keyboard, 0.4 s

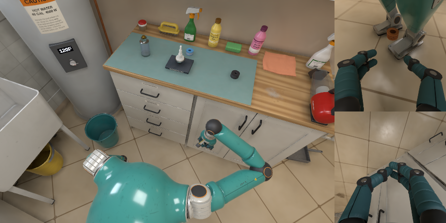R 206 927 395, 1 100 6, -65 -4 76, 0, tips 0 -3 145, 12 5 147, -12 6 146. L -253 1486 292, 48 54 -69, -82 0 -57, 58, tips 0 38 146, 12 -37 147, -12 -37 147. Base. Camera 1638, -1 83 56, 100 1 0

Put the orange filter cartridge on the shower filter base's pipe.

L> d13 f6 s16 e6 l2
